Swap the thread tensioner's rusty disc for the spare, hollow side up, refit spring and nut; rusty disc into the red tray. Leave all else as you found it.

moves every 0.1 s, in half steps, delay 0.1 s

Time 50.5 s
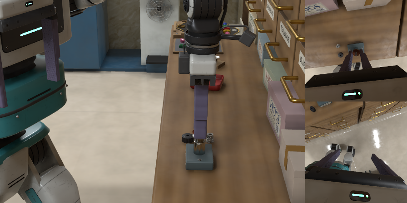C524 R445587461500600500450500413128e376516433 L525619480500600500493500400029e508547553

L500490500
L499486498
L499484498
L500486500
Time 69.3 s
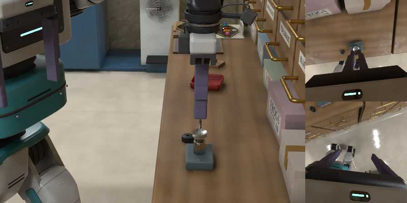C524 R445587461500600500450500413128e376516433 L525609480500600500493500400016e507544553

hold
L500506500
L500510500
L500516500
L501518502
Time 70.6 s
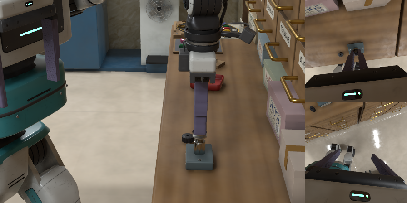C524 R445587461500600500450500413128e376516433 L525618480500600500493500400016e508547553

hold
hold
hold
hold
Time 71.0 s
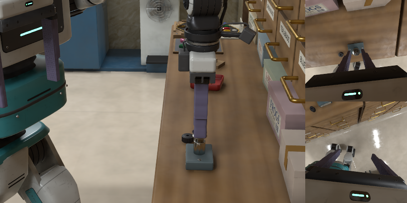C524 R445587461500600500450500413128e376516433 L525618480500600500493500400042e508547553

hold
L500498500
L500488500
L500474500
L499456503
L497448511
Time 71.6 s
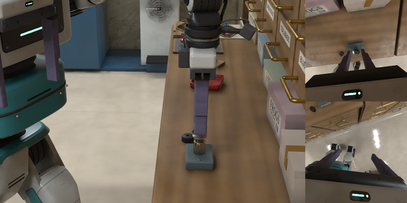C524 R445587461500600500450500413128e376516433 L525614480500600500493500400042e507545553

L493460535
L487482559
L486500577e524474584
L485514582
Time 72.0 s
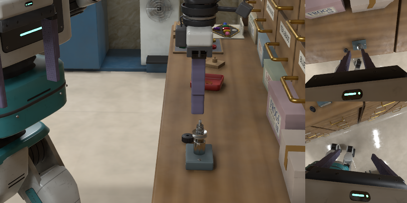C524 R445587461500600500450500413128e376516433 L523607489500600500493500400042e511540566

L485538568
L491562543
L496578521
L500578507e512528500
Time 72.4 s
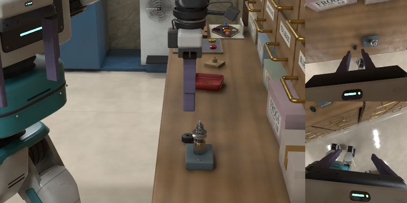C524 R445587461500600500450500413128e376516433 L521617502500600500493500400042e515543577

L499560503
L497536499
L500518500
hold
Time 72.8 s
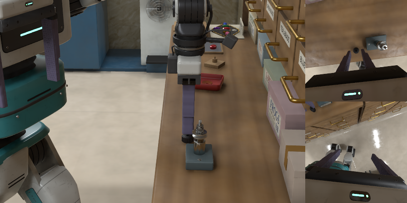C524 R445587461500600500450500413128e376516433 L520628502500600500493500400042e516546576

hold
hold
L499506498
L500516500
L500524500
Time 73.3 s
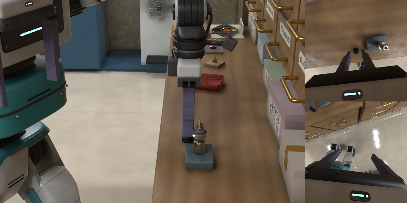C524 R445587461500600500450500413128e376516433 L520630502500600500493500400042e517547576

L500526500
L500520500
L500514500
hold
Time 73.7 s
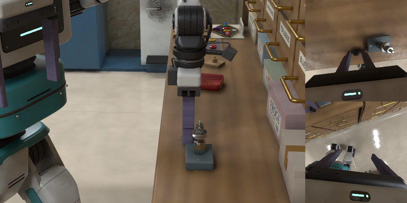C524 R445587461500600500450500413128e376516433 L521634502500600500493500400042e517549575

L500502500
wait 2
L500500500500500500460
L500500500500500500460
L500500500500500500460
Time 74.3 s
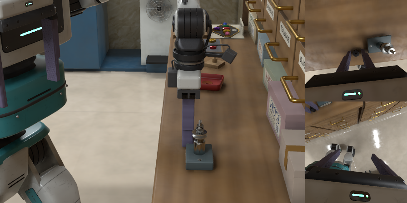C524 R445587461500600500450500413128e376516433 L520635502500600500493500400036e517549575

L500500500500500500464
hold
hold
L500492500
L500478500
